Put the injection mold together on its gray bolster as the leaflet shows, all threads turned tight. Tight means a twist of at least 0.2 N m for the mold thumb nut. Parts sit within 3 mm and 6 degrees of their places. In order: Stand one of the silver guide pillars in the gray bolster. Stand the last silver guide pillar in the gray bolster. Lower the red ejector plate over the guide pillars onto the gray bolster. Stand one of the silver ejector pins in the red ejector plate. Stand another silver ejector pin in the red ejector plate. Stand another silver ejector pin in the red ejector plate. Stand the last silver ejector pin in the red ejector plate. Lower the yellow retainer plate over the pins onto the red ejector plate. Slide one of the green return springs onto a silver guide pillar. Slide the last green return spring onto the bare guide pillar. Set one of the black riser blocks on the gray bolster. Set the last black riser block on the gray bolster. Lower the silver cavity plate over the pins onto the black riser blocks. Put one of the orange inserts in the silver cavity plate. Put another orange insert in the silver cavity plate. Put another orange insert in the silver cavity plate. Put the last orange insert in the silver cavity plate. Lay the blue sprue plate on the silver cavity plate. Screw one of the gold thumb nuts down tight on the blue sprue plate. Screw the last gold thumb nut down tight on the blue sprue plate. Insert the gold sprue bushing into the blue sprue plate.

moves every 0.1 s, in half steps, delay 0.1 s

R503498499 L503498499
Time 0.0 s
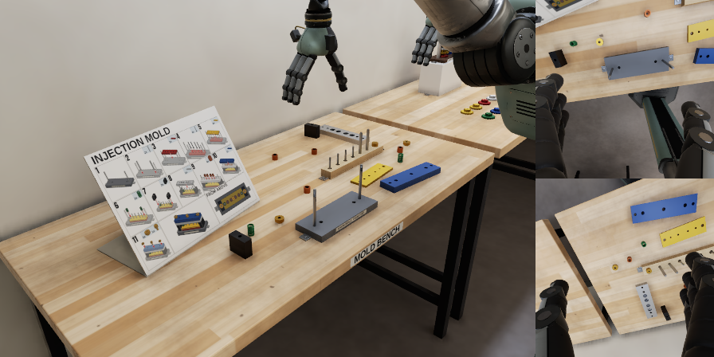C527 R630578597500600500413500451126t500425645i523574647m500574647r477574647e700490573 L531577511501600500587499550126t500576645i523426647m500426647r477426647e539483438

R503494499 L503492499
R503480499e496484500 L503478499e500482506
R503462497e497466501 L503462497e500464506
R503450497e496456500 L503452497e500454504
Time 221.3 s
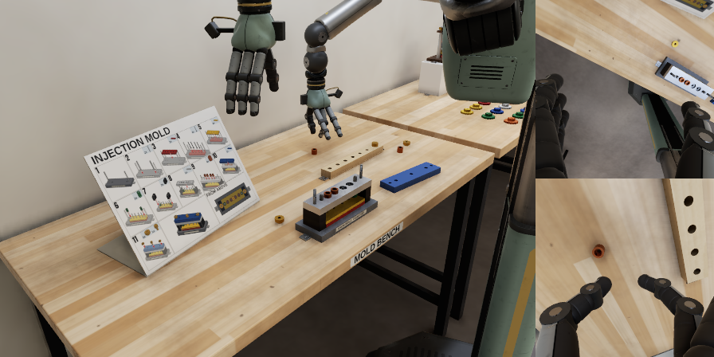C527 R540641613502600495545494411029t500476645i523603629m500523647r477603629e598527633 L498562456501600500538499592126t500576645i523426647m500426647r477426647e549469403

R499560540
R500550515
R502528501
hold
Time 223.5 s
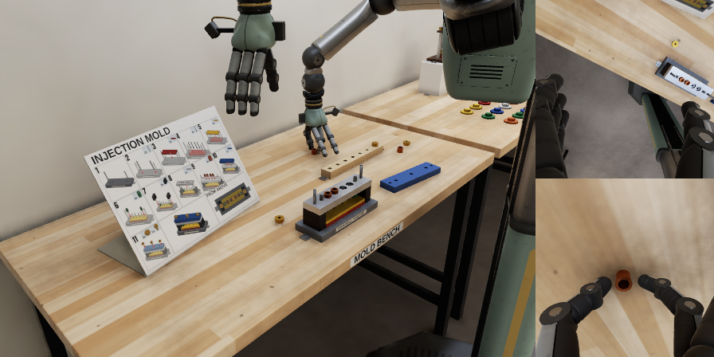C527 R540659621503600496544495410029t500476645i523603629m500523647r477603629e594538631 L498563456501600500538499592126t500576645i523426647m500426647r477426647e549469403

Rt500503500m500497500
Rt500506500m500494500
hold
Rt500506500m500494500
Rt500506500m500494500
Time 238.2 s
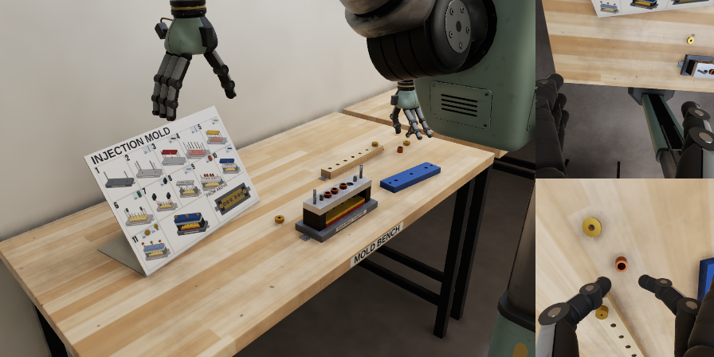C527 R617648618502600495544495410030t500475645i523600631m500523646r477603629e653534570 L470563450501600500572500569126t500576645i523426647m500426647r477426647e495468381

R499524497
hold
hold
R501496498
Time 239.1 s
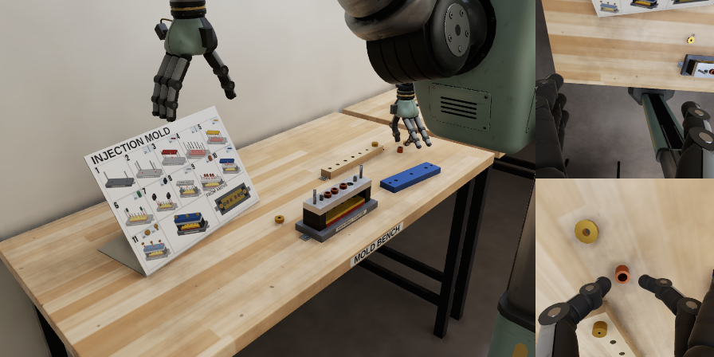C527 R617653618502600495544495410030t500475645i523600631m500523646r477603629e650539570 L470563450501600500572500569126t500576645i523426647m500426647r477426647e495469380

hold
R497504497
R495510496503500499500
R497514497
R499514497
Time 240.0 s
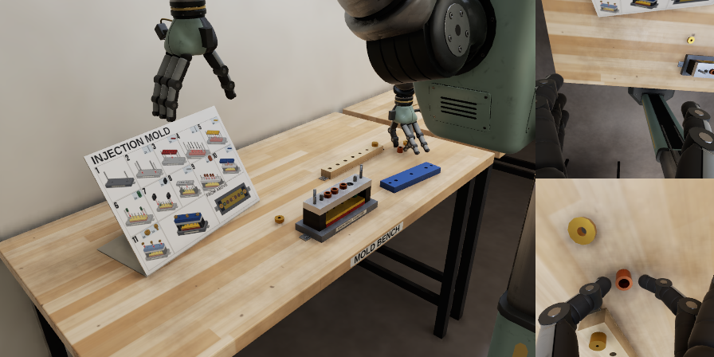C527 R616659618502600496544495410030t500475645i523600631m500523646r477603629e648542570 L470563450501600500572500569126t500576645i523426647m500426647r477426647e495469380

hold
Rt500502500i500502498m500499500
Rt500505500m500496500
hold
Rt500505500m500496500
Rt500505500m500496500
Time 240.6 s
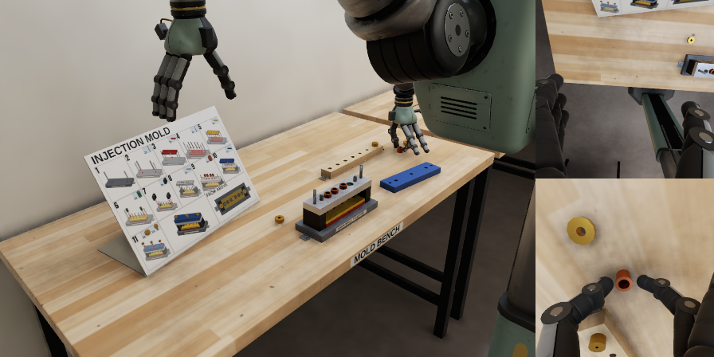C527 R616659618502600496544495410024t500479645i523600632m500521646r477603629e647542570 L470563450501600500572500569126t500576645i523426647m500426647r477426647e495469380

Rt500505500m500496500
Rt500505500m500496500
Rt500501500m500499500
Rt500503499i500502498m500495498r500498501
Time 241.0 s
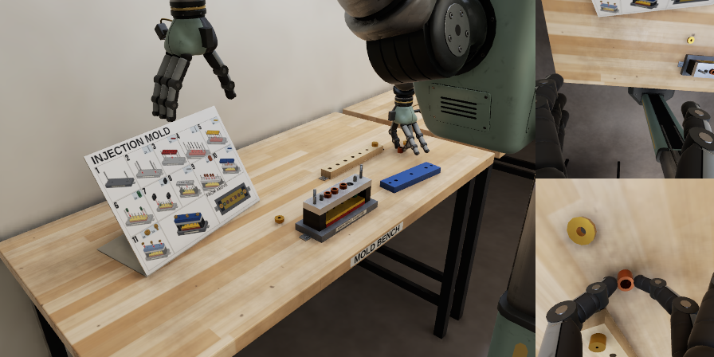C527 R616659618502600496544495410017t500483645i523600632m500518647r477603629e647542570 L470563450501600500572499569126t500576645i523426647m500426647r477426647e495469380

Rt500506497i500499500m500490496r500494505
Rt500507497i500496503m500488495r500494505
Ri500494504r500494505
Rt500507497i500496503m500488496r500494505
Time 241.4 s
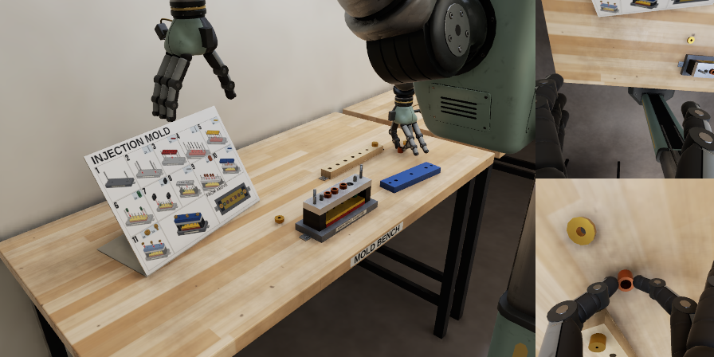C527 R616659618502600496544495410015t500484645i523596635m500516646r477598632e647542570 L470563450501600500572500569126t500576645i523426647m500426647r477426647e495469380

Ri500498502r500493505
Rr500493504
R501492496i500500499r500493504
R500470496i500499500r500493504
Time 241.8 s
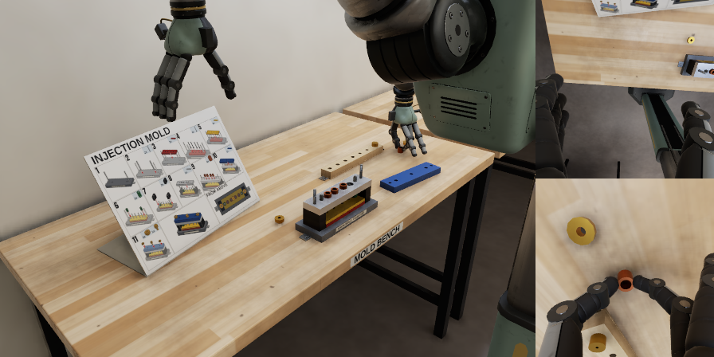C527 R616659618502600496544495410014t500484644i523589640m500516646r477590638e647542570 L470563450501600500572500569126t500576645i523426647m500426647r477426647e495469380

R497446492i500497502r500493504
R486428475i500493504r500493504
R477420454499500502500i500494503r500493503
R467426437499500504500
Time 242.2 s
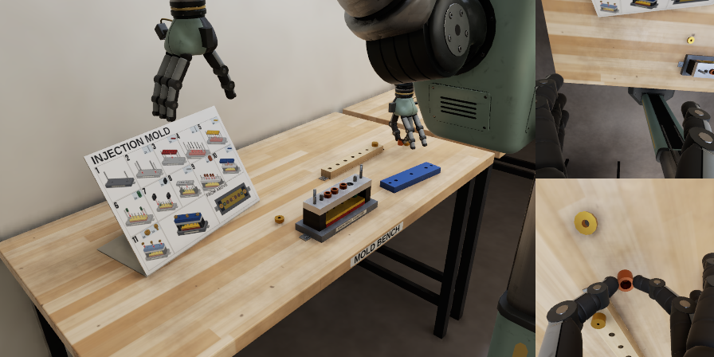C527 R614649616502600496544495410014t500484644i523586641m500516646r477582643e653536570 L470563450501600500572500569126t500576645i523426647m500426647r477426647e495469380

R459442425497500503500i500497501
R453456419i500496502
R452466416497500503500
R451472413e499488502
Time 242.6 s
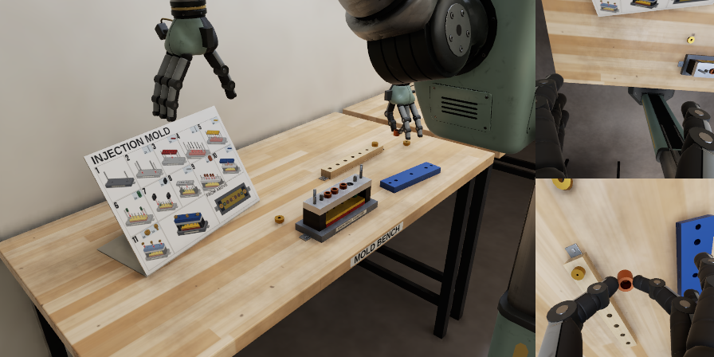C527 R605636601500600495544495410014t500484644i523581644m500516646r477577645e660530569 L470563450501600500572500569126t500576645i523426647m500426647r477426647e495469380

R452476411499500504500e491488501
R449480413498500506500
R450482411496500505500
R450482411497498503500
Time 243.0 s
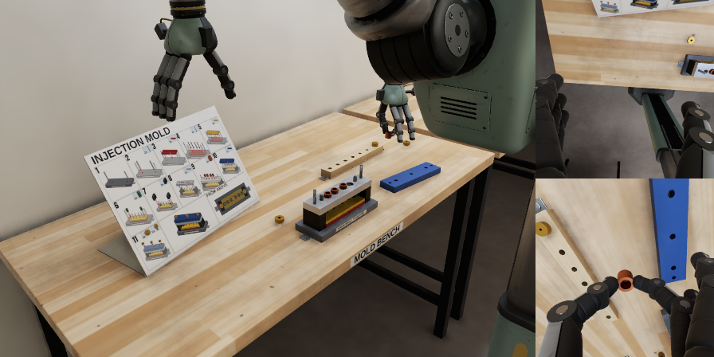C527 R593631582497600494544496410014t500484644i523578645m500516646r477577645e660528569 L470562450501600500572500569126t500576645i523426647m500426647r477426647e495469381

R450482411497500503500
R451482413499500504500
R451482413498500506500e455494505 Le498500506
R452482411
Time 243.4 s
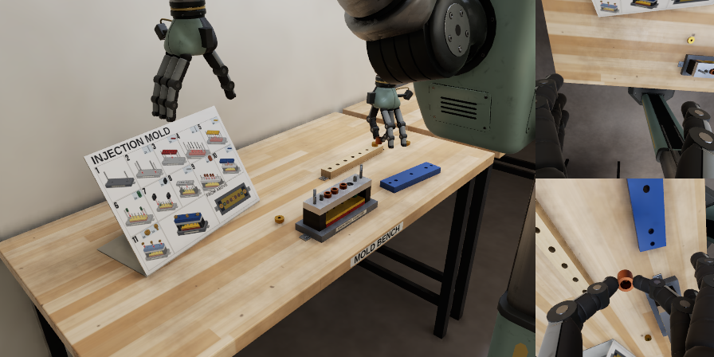C527 R581627563494600492544496410014t500484644i523578645m500516646r477577645e653528570 L470563450501600500572499569126t500576645i523426647m500426647r477426647e495469381

R452482411497500503500
R450484411496500505500
R450486411
R451494413499498504500e424502497
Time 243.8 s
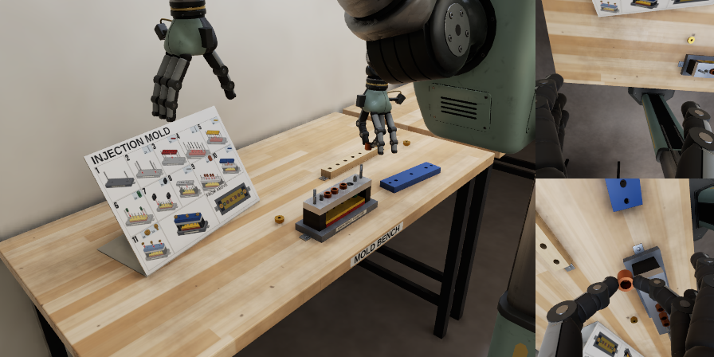C527 R570624544491599490544495410014t500484644i523578645m500516646r477577645e641528571 L470563450501600500572499569126t500576645i523426647m500426647r477426647e495469381

R450502415498498506500e423504493
R453522419
R461540430499500504500
R479548457
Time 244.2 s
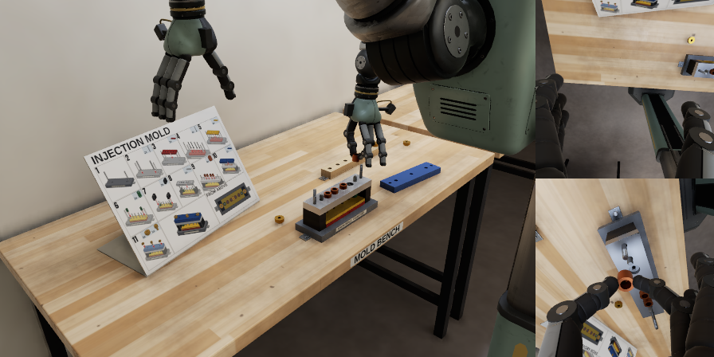C527 R558625525489599489545496411014t500484644i523578645m500516646r477577645e624530570 L470563450501600500572499569126t500576645i523426647m500426647r477426647e495469380

R493544484
R503526499
R504508501
hold
